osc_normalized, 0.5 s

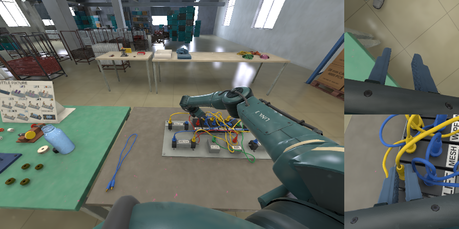R 596 -431 90, 2 -71 -70, -100 -3 0, 11. L 323 469 198, -34 -10 -94, -28 96 0, 34. Base. Head -20 39. Camera 109 -28 586, 73 -26 -63, -34 -94 0

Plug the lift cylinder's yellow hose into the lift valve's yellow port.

[0.002, 0.000, -0.068, -0.005, -0.003, -0.003, 1.00, 0.000, 0.000, 0.000, 0.000, 0.000, 0.000, 0.38, 0.000, 0.000, 0.000, 0.000, 0.000]
